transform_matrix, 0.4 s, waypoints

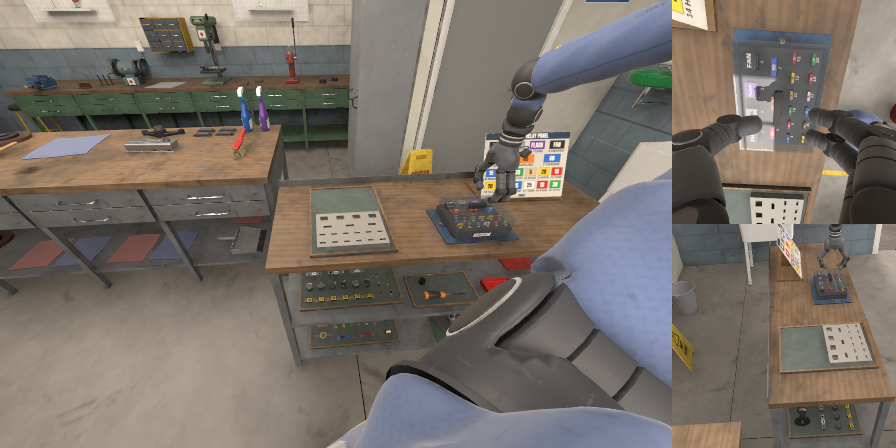R 367 -893 152, 0 -1 -100, -84 54 -1, 54, tips 0 -38 164, 15 38 167, -15 38 167. Base. Head -37 40. Camera 120 -61 612, 61 -46 -65, -61 -80 0
matrix: -0.542 -0.840 0.005 0.367 -0.840 0.542 -0.009 -0.893 0.005 -0.009 -1.000 0.152; gripper: 0.054; thumb: 0.000 -0.038 0.164; index: 0.015 0.038 0.167; middle: -0.015 0.038 0.167
base: 0.000 0.000 0.000
head: -0.650 0.700

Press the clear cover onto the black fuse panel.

matrix: -0.535 -0.845 0.001 0.336 -0.845 0.535 -0.002 -0.874 0.001 -0.002 -1.000 0.210; gripper: 0.058; thumb: 0.000 -0.041 0.167; index: 0.015 0.040 0.169; middle: -0.015 0.040 0.169
base: 0.000 0.000 -0.001
head: -0.648 0.701
